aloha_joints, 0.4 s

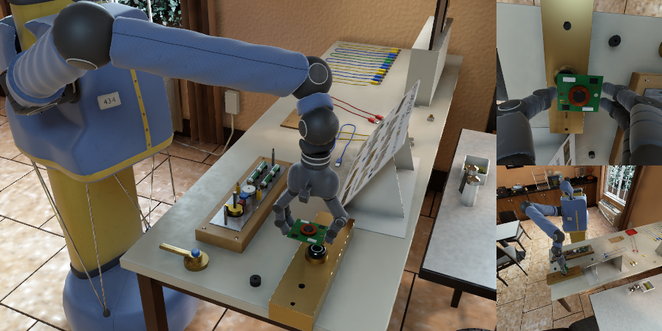R joints 120 11 -125 77 -71 36 -45, 891 -43 106, -3 0 -100, -95 -30 3, 75, tips 0 -50 177, 15 48 178, -15 48 178. Torso joints 486. Base. Camera 1390 -781 816, -58 63 -52, 74 67 -1
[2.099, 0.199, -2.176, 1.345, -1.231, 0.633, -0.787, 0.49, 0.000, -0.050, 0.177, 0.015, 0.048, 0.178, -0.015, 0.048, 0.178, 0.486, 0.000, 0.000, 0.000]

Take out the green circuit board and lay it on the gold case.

[2.071, 0.173, -2.208, 1.256, -1.226, 0.641, -0.843, 0.40, 0.000, -0.046, 0.177, 0.015, 0.046, 0.178, -0.015, 0.045, 0.178, 0.486, 0.000, 0.000, 0.000]
